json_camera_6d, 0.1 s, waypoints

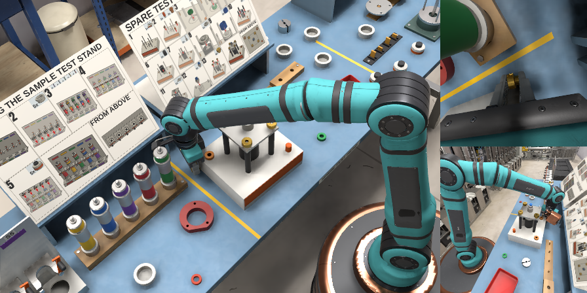R -78 63 1458, 13 64 75, -43 -65 63, 20. Camera 1216, -7 -59 -80
{"arm": {"position": [-0.078, 0.063, 1.458], "rotation": [-0.891, 0.411, -0.192, -0.433, -0.647, 0.628], "gripper": 0.020}}

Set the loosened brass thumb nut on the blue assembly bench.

{"arm": {"position": [-0.080, 0.045, 1.433], "rotation": [-0.891, 0.410, -0.194, -0.433, -0.643, 0.631], "gripper": 0.000}}
